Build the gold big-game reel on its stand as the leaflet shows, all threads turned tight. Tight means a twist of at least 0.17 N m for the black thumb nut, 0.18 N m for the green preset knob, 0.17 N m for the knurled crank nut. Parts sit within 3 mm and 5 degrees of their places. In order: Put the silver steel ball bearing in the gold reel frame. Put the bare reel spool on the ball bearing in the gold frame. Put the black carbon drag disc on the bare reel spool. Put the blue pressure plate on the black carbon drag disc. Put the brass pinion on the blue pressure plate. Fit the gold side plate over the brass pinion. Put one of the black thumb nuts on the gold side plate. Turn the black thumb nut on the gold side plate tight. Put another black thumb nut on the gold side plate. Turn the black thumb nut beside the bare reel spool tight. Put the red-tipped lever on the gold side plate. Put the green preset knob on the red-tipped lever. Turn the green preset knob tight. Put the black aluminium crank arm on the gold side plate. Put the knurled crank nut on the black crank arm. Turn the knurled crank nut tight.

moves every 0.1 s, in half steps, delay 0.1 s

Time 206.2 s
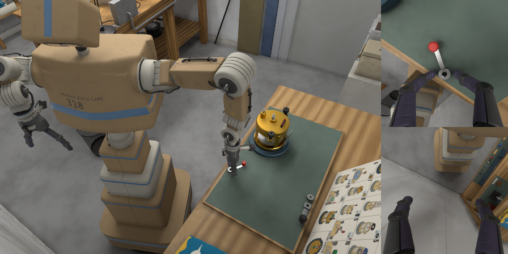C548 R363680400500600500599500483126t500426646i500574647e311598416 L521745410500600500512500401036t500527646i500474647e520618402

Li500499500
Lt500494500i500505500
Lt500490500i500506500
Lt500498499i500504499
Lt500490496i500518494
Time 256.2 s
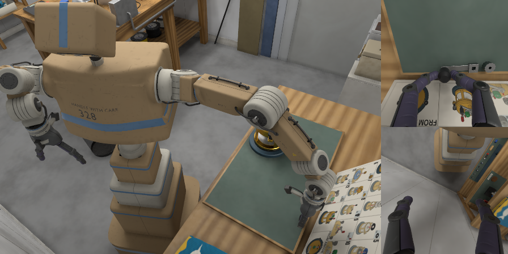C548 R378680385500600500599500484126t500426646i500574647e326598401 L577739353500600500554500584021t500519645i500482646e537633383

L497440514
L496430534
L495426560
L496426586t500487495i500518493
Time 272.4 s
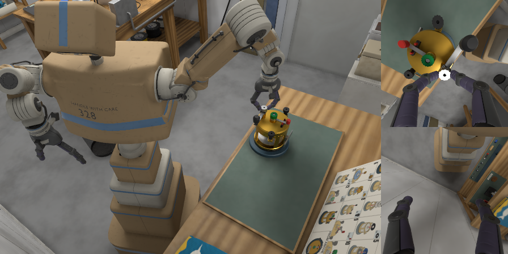C548 R378680385500600500599500484126t500426646i500574647e326598400 L557699451500600500400500496019t500518645i500483645e529591418

L498498502500524500500t500483493i500524490
L498498502500554500500t500481491i500526488
L498498502500586500500t500480491i500528487e515520475
L498498502500604500500e519526469
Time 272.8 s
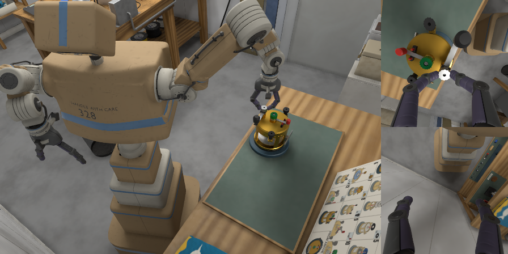C548 R378680385500600500599500484126t500426646i500574647e327598400 L557699451500600500402500520018t500517645i500483645e529591418

L500498502500616500500
L498498502498620500500
L498498502498620500500e511514488
L498498502500620500500
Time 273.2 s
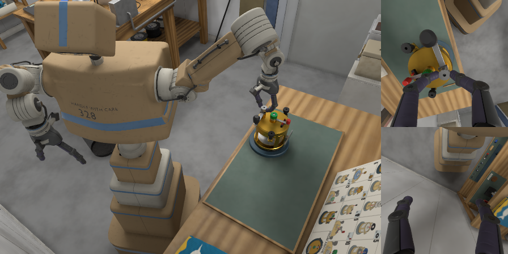C548 R378680385500600500599500484126t500426646i500574647e326598400 L557699450500600500447500585018t500517645i500483645e531595413

L498498502500620500500
L498498502500618500500
L498498502500620500500
L498498502500616498500e509516486
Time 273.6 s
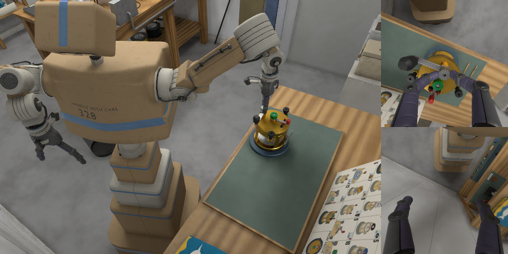C548 R378680385500600500599500484126t500426646i500574647e326598400 L557699450500600500527500596018t500517645i500483645e533597411

L498500502500620498500
L498498502500620500500
L498498504500618500500
L498500504500618500500
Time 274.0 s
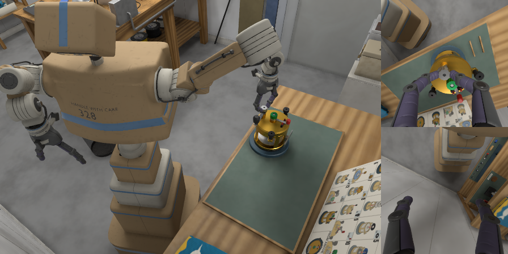C548 R378680385500600500599500484126t500426646i500574647e326598400 L557699450500600500589500545018t500517645i500483645e535600409

L498498504500620500500e511516488
L498498502500618500500
L498500504500616500500
L498498504500618498500
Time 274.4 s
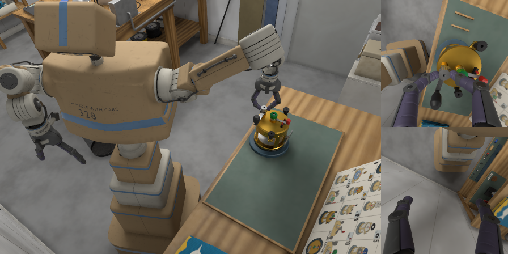C548 R379680385500600500599500484126t500426646i500574647e326598400 L557700450500600500593500463018t500517645i500483645e536603407

L498498504500618498500
L498500504500618500500
L500500504500620500500
L500498502500618500500
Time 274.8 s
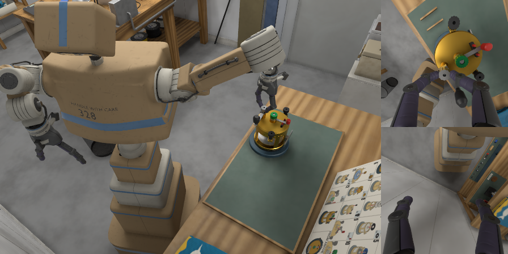C548 R378680385500600500599500484126t500426646i500574647e326598400 L557700450500600500536500407018t500518645i500483645e537604406

L500498502500620500500
L500500502500620500500
L500500502500620500500
L498498502500614500500t500485494i500522491
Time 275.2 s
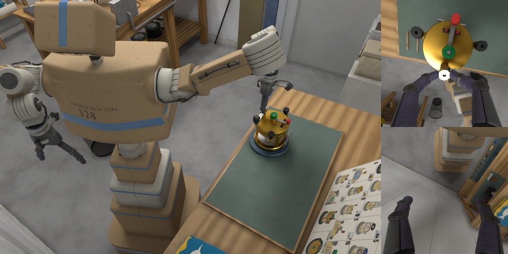C548 R378680385500600500599500484126t500426646i500574647e327598400 L557700450500600500455500411018t500517645i500483645e538606405

L498498502498598500500t500495498i500508498
L500500502498570500500t500501500i500499500
L500500502500516500500t500503500i500497500
L498498502500464500500i500498500e500502498
